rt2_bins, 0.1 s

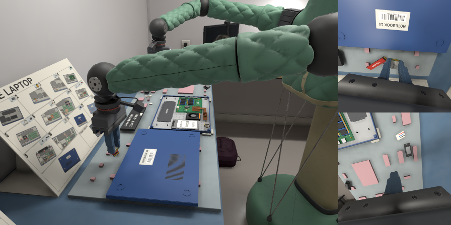R 763 -285 125, 0 0 -100, 95 -31 0, 0. L 984 300 69, 0 0 -100, 45 89 0, 21. Base. Camera 921 911 467, -15 -89 -44, -98 18 -1

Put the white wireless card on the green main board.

0 128 128 128 128 128 128 254 118 118 131 128 128 144 255 128 128 128
